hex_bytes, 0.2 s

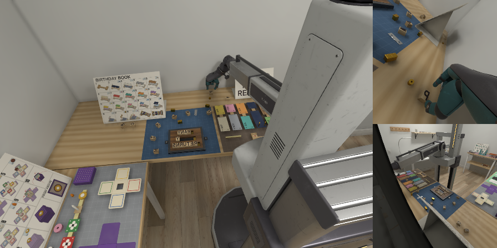R 114 793 1102, 0 100 9, -100 -1 9, 20, tips 15 20 122, 16 74 123, 6 36 86, -8 31 78, -18 32 70. Base. Camera 848, -6 72 69, 100 8 0

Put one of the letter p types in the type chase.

8187FE85A81580680DC88800800800800800800800800800800800800800800800800800800
